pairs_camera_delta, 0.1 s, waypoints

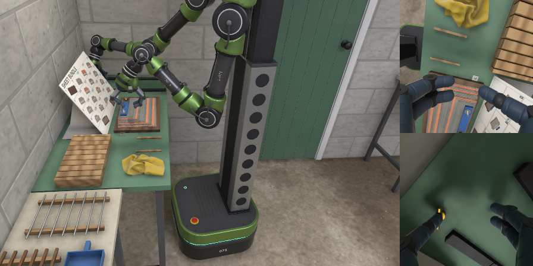R -608 -301 1750, 0 79 62, 55 -51 66, 75, tips 0 -46 145, 12 45 146, -12 45 146. L -294 -108 1220, -5 83 55, -96 11 -25, 33, tips 0 25 129, 12 -24 131, -12 -24 130. Base. Camera 1583, 5 -83 -56

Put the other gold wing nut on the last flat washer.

R: position x=+0 y=-6 z=-3 rotation rx=+0.0 ry=+0.2 rz=-0.2 grip=-18 thumb thumb_x=+0 thumb_y=+10 thumb_z=-11 index index_x=+0 index_y=-11 index_z=-13 middle middle_x=+0 middle_y=-11 middle_z=-12 | L: position x=+0 y=+0 z=+0 rotation rx=-0.1 ry=+0.0 rz=+0.0 grip=-1 thumb thumb_x=+0 thumb_y=-1 thumb_z=+0 index index_x=+0 index_y=+0 index_z=+0 middle middle_x=+0 middle_y=+0 middle_z=+0 | base forward=+0 left=+0 turn_left=-0.1
